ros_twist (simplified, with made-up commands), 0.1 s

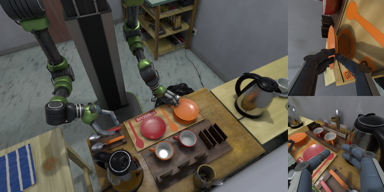R 504 -36 199, 60 65 -47, 73 -68 0, 26, tips 0 -22 146, 12 21 146, -12 21 146. L 401 325 59, 75 56 -35, -28 -21 -94, 0, tips 0 7 144, 12 -7 146, -12 -7 146. Base. Camera 871 -9 865, -58 18 -80, 33 94 -3

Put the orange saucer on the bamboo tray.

right_twist: {linear: {x: 0.000, y: 0.000, z: 0.000}, angular: {x: 0.00, y: 0.00, z: 0.00}}
right_gripper: {position: 0.026}
right_thumb: {thumb_x: 0.000, thumb_y: 0.000, thumb_z: 0.000}
right_index: {index_x: 0.000, index_y: 0.000, index_z: 0.000}
right_middle: {middle_x: 0.000, middle_y: 0.000, middle_z: 0.000}
left_twist: {linear: {x: 0.003, y: 0.000, z: -0.026}, angular: {x: -0.08, y: 0.13, z: 0.01}}
left_gripper: {position: 0.000}
left_thumb: {thumb_x: 0.000, thumb_y: 0.015, thumb_z: 0.019}
left_index: {index_x: 0.000, index_y: -0.009, index_z: 0.004}
left_middle: {middle_x: 0.000, middle_y: 0.000, middle_z: 0.000}
cmd_vel: {linear: {x: 0.000, y: 0.000}, angular: {z: 0.00}}
